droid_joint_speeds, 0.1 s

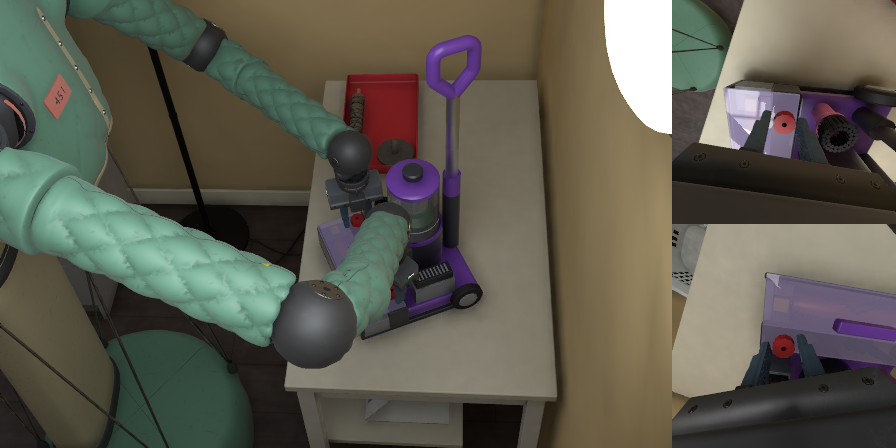R joints 79 26 -123 98 72 -55 -141, 666 -58 90, 0 0 -100, -67 75 0, 36. L joints 20 32 -49 108 36 -96 153, 598 129 90, 0 0 -100, 98 21 0, 36. Torso joints 864. Base. Camera 692 -1118 1652, -7 62 -78, 100 1 -8

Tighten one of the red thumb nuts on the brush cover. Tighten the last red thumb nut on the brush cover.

[0.00, 0.01, -0.01, 0.02, -0.02, 0.01, -0.03, 1.00, -0.02, 0.00, 0.04, -0.01, 0.04, 0.02, 0.02, 1.00, 0.000, 0.000, 0.000, 0.00]
